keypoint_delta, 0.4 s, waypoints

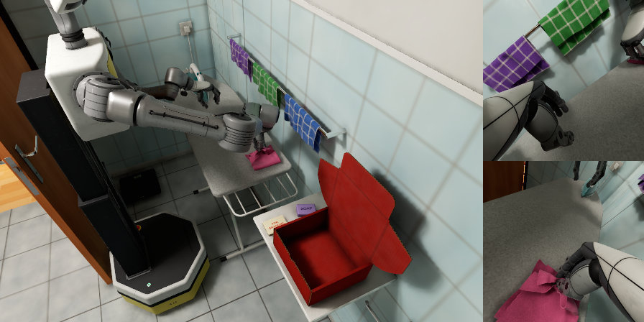R 31 945 1038, 9 97 -22, -37 23 90, 0, tips 18 48 132, 25 61 135, 6 59 135, -11 56 132. L -199 859 1297, 19 98 8, -90 21 -38, 39, tips 14 -23 134, 25 -78 135, 6 -79 135, -11 -79 131. Base. Camera 999, -4 70 71, 100 6 0

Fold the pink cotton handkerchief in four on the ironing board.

R498498503504500494494504517t498486503i500505500m500506500r500510500 L500500500t500500500i500500500m500500500r500500500 B500500500
